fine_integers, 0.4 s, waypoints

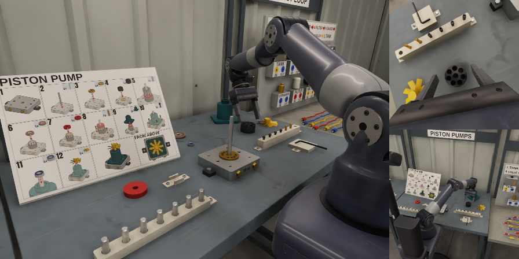R 547 -273 59, -46 8 -89, 17 98 0, 82. Base. Camera -19 519 352, 70 -62 -34, -66 -75 1
54694,-27274,5854,-2295,-26492,-619,8183,0,0,0

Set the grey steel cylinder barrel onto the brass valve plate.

54760,-27347,2659,-2294,-26497,-589,8183,2,6,-2
